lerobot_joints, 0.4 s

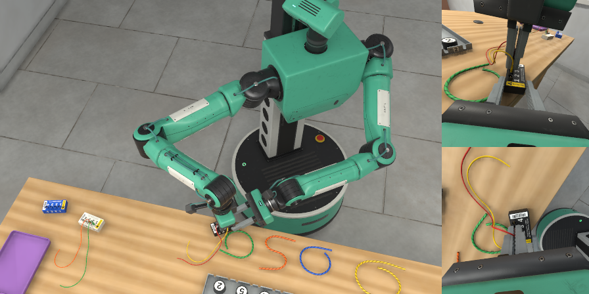R joints 63 83 -47 107 92 -107 -68, 468 -524 43, -1 0 -100, -100 -2 1, 2. L joints 68 -22 -79 67 -105 27 -11, 457 -483 19, -1 -95 -30, -100 1 1, 39. Torso joints 406. Camera 1147 -746 1402, -57 19 -80, 36 93 -3
{"right_j1.pos": 63.3, "right_j2.pos": 82.7, "right_j3.pos": -47.4, "right_j4.pos": 107.2, "right_j5.pos": 91.7, "right_j6.pos": -106.6, "right_j7.pos": -67.6, "right_grip.pos": 2, "left_j1.pos": 68.2, "left_j2.pos": -22.0, "left_j3.pos": -79.0, "left_j4.pos": 67.3, "left_j5.pos": -105.0, "left_j6.pos": 26.8, "left_j7.pos": -11.2, "left_grip.pos": 36, "t1.pos": 405.6}

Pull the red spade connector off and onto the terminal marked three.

{"right_j1.pos": 63.5, "right_j2.pos": 82.6, "right_j3.pos": -47.3, "right_j4.pos": 107.3, "right_j5.pos": 91.4, "right_j6.pos": -107.0, "right_j7.pos": -67.5, "right_grip.pos": 0, "left_j1.pos": 68.2, "left_j2.pos": -22.0, "left_j3.pos": -79.2, "left_j4.pos": 67.2, "left_j5.pos": -104.6, "left_j6.pos": 27.1, "left_j7.pos": -11.6, "left_grip.pos": 27, "t1.pos": 405.5}
